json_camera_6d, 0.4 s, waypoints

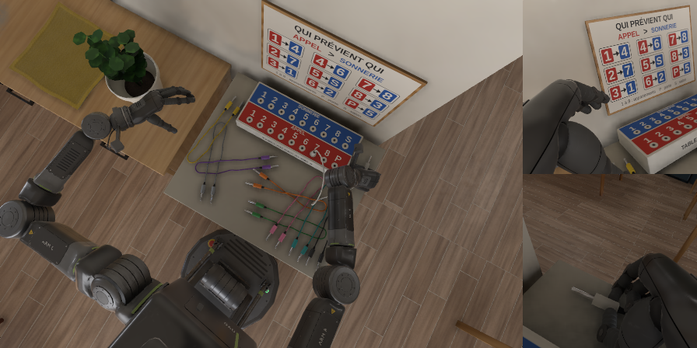R 372 -19 1060, 17 -29 94, 93 36 -6, 0, tips 17 36 104, 18 58 107, 6 45 63, -10 42 56, -22 42 51. L -233 -173 859, 70 10 70, -55 71 45, 96, tips 15 12 123, 21 -106 124, 4 -106 125, -13 -107 122, -28 -104 102. Base. Camera 1050, 0 -15 -99
{"right": {"position": [0.372, -0.019, 1.060], "rotation": [0.325, -0.886, -0.331, 0.930, 0.363, -0.059], "gripper": 0.000, "thumb": [0.017, 0.036, 0.104], "index": [0.018, 0.058, 0.107], "middle": [0.006, 0.045, 0.063], "ring": [-0.010, 0.042, 0.056], "little": [-0.022, 0.042, 0.051]}, "left": {"position": [-0.233, -0.173, 0.859], "rotation": [0.453, 0.699, -0.553, -0.545, 0.708, 0.448], "gripper": 0.096, "thumb": [0.015, 0.012, 0.123], "index": [0.021, -0.106, 0.124], "middle": [0.004, -0.106, 0.125], "ring": [-0.013, -0.107, 0.122], "little": [-0.028, -0.104, 0.102]}, "base": [0.000, 0.000, 0.000]}

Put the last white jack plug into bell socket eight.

{"right": {"position": [0.369, -0.028, 1.028], "rotation": [0.060, -0.984, -0.167, 0.998, 0.062, -0.009], "gripper": 0.000, "thumb": [0.019, 0.044, 0.100], "index": [0.020, 0.047, 0.101], "middle": [0.006, 0.046, 0.061], "ring": [-0.010, 0.043, 0.054], "little": [-0.022, 0.042, 0.051]}, "left": {"position": [-0.234, -0.173, 0.860], "rotation": [0.453, 0.699, -0.553, -0.545, 0.708, 0.449], "gripper": 0.096, "thumb": [0.015, 0.012, 0.123], "index": [0.021, -0.106, 0.124], "middle": [0.004, -0.106, 0.125], "ring": [-0.013, -0.107, 0.122], "little": [-0.028, -0.104, 0.102]}, "base": [0.000, 0.000, 0.000]}
